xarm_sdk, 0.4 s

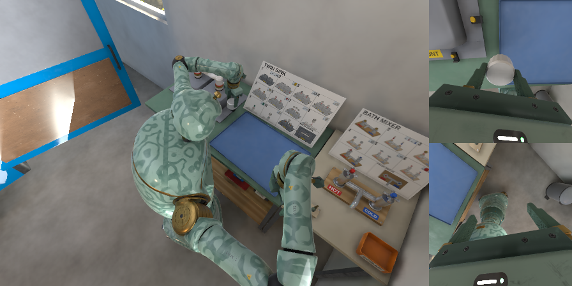R 366 -189 380, 0 0 -100, 0 -100 0, 110. L 312 440 214, 0 -2 -100, 44 -90 2, 57. Base. Camera 141 -413 1067, 4 56 -83, 99 -10 -3
right.set_servo_cartesian([365.7, -189.1, 380.3, -180.0, 0.1, 0.0])
right.set_gripper_position(850)
left.set_servo_cartesian([312.2, 440.0, 214.5, 178.9, 0.5, 26.1])
left.set_gripper_position(439)
base.move(0.0, 0.0, 0.0)

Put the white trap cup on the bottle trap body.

right.set_servo_cartesian([365.5, -189.2, 380.5, -180.0, 0.0, 0.0])
left.set_servo_cartesian([263.7, 526.0, 254.8, 179.5, 0.9, 58.1])
left.set_gripper_position(372)
base.move(-0.1, -0.1, 0.0)
